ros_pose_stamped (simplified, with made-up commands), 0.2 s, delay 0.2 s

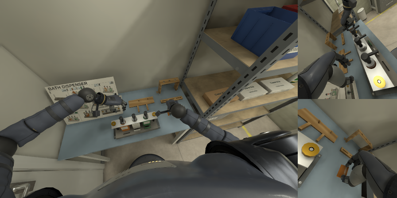R 417 -240 100, -1 -16 -99, 99 -11 1, 18, tips 15 23 124, 15 66 126, 7 44 67, -10 41 60, -22 40 54. L 471 95 158, 0 0 -100, -18 98 0, 34, tips 15 -22 125, 23 -71 126, 6 -71 125, -10 -40 66, -22 -39 60. Base. Camera 121 -17 730, 56 -13 -82, -23 -97 0
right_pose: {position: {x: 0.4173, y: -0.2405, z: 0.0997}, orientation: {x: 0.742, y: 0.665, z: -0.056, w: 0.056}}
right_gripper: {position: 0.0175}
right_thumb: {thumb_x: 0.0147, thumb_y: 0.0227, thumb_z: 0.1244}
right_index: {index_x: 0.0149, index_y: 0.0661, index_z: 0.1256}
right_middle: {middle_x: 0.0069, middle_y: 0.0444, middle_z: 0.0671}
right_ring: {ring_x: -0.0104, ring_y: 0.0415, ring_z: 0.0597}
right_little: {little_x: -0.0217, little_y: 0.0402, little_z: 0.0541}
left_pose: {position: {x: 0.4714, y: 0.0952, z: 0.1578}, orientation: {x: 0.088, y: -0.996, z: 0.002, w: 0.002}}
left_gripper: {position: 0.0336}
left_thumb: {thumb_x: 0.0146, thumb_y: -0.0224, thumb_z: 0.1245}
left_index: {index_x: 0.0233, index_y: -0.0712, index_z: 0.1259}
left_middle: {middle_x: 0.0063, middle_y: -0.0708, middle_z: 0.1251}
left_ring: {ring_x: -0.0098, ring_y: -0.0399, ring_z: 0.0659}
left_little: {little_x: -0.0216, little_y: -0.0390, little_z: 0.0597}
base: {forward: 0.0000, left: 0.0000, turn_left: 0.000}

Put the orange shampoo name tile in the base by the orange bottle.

right_pose: {position: {x: 0.3929, y: -0.2366, z: 0.1124}, orientation: {x: 0.580, y: 0.790, z: -0.112, w: 0.164}}
right_gripper: {position: 0.0022}
right_thumb: {thumb_x: 0.0148, thumb_y: 0.0277, thumb_z: 0.1234}
right_index: {index_x: 0.0154, index_y: 0.0610, index_z: 0.1238}
right_middle: {middle_x: 0.0068, middle_y: 0.0444, middle_z: 0.0673}
right_ring: {ring_x: -0.0106, ring_y: 0.0416, ring_z: 0.0594}
right_little: {little_x: -0.0209, little_y: 0.0410, little_z: 0.0532}
left_pose: {position: {x: 0.4710, y: 0.0953, z: 0.1579}, orientation: {x: 0.088, y: -0.996, z: 0.002, w: 0.002}}
left_gripper: {position: 0.0337}
left_thumb: {thumb_x: 0.0145, thumb_y: -0.0225, thumb_z: 0.1245}
left_index: {index_x: 0.0235, index_y: -0.0720, index_z: 0.1259}
left_middle: {middle_x: 0.0063, middle_y: -0.0703, middle_z: 0.1259}
left_ring: {ring_x: -0.0098, ring_y: -0.0400, ring_z: 0.0650}
left_little: {little_x: -0.0214, little_y: -0.0391, little_z: 0.0598}
